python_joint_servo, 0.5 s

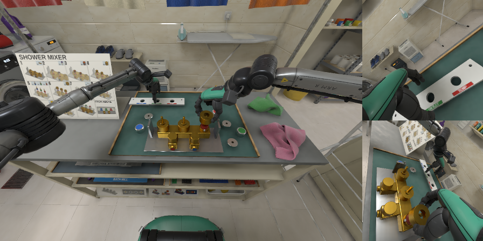R joints 106 58 -97 119 -97 52 -162, 472 -92 132, -1 -1 -100, 67 74 -1, 40, tips 15 19 124, 24 75 125, 6 74 125, -10 43 56, -22 41 51. L joints 84 28 -77 67 51 -62 43, 700 143 57, 0 0 -100, -100 1 0, 72, tips 15 -3 125, 24 -90 125, 6 -90 126, -10 -40 66, -21 -39 60. Torso joints 224. Base. Head 1 39. Camera 150 1 453, 68 1 -73, 1 -100 0
right.servo_j([1.851, 1.007, -1.690, 2.085, -1.689, 0.916, -2.836])
right.gripper.move(0.040)
right.move_thumb(0.015, 0.019, 0.124)
right.move_index(0.024, 0.075, 0.125)
right.move_middle(0.006, 0.074, 0.125)
right.move_ring(-0.010, 0.043, 0.056)
right.move_little(-0.022, 0.041, 0.051)
left.servo_j([1.461, 0.494, -1.338, 1.170, 0.897, -1.075, 0.747])
left.gripper.move(0.072)
left.move_thumb(0.015, -0.003, 0.125)
left.move_index(0.024, -0.090, 0.125)
left.move_middle(0.006, -0.090, 0.126)
left.move_ring(-0.010, -0.040, 0.066)
left.move_little(-0.021, -0.039, 0.060)
torso.move(0.224)
base.move(0.000, 0.000, 0.000)
head.move(0.010, 0.674)

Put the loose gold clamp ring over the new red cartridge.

right.servo_j([1.828, 1.005, -1.768, 2.090, -1.769, 0.836, -2.807])
right.gripper.move(0.026)
right.move_thumb(0.018, 0.052, 0.114)
right.move_index(0.022, 0.056, 0.121)
right.move_middle(0.006, 0.057, 0.119)
right.move_little(-0.021, 0.041, 0.051)
left.servo_j([1.466, 0.499, -1.336, 1.181, 0.897, -1.082, 0.750])
left.move_thumb(0.015, -0.004, 0.125)
left.move_little(-0.021, -0.039, 0.059)
torso.move(0.222)
